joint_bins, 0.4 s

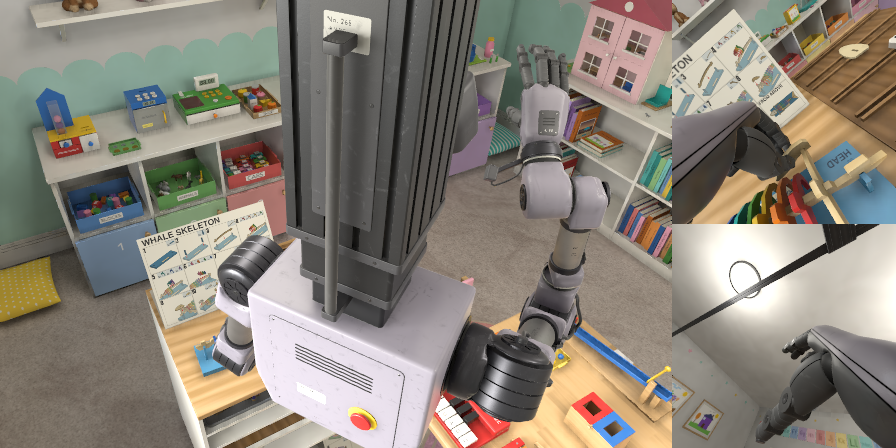R joints 57 6 132 -152 57 -170, 461 -76 964, 87 49 4, -3 -3 100, 96, tips 15 -12 123, 26 105 124, 5 106 125, -16 106 122, -40 102 103. L joints 2 17 65 -17 -43 64, 448 492 86, 5 0 -100, -64 -76 -3, 1, tips 15 -39 125, 21 -56 125, 5 -55 125, -12 -43 55, -28 -41 50. Torso joints 688. Base. Camera -504 -214 1388, 69 35 -64, 47 -88 2

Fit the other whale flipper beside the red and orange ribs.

128 128 128 128 128 128 255 128 128 128 128 128 128 128 128 128 128 128 128 128 128 128 136 131 123 156 117 107 0 128 128 128 128 128 128 128 128 128 128 128 128 128 128 128 128 128 128 128
